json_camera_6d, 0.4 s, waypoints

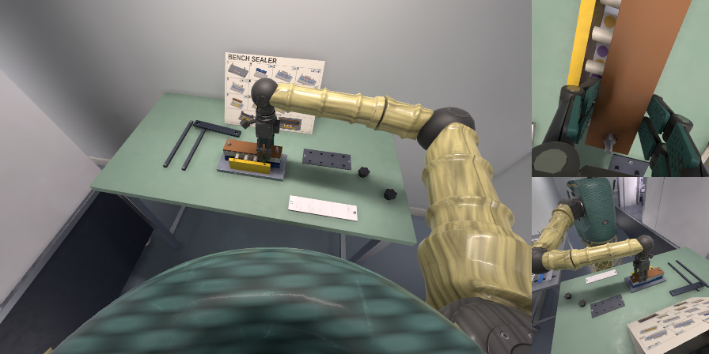R -1 -111 828, 0 60 80, 19 -79 59, 58. Base. Head -3 54. Camera 695, 0 -59 -81
{"arm": {"position": [-0.001, -0.111, 0.828], "rotation": [-0.982, -0.149, 0.114, 0.188, -0.788, 0.586], "gripper": 0.058}, "base": [0.000, 0.000, 0.000], "head": [-0.055, 0.940]}

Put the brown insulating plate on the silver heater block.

{"arm": {"position": [0.000, -0.110, 0.829], "rotation": [-0.982, -0.151, 0.112, 0.188, -0.787, 0.587], "gripper": 0.069}, "base": [0.000, 0.000, 0.000], "head": [-0.051, 0.936]}
